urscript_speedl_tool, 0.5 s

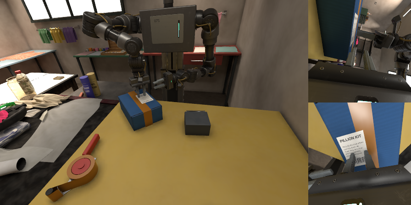R -114 435 769, 0 100 0, -91 0 -42, 28. L -26 419 851, -90 8 -42, -7 -100 -3, 24. Base. Camera 1366, -4 54 84, 100 8 0

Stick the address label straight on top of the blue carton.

speedl(in_tool([-0.004, -0.024, 0.016, 0.00, 0.00, 0.00]), a=5) # right
rq_move(191) # right
speedl(in_tool([0.000, 0.059, -0.078, 0.00, 0.00, 0.00]), a=5) # left
rq_move(115) # left
set_base([0.000, 0.000, 0.000])
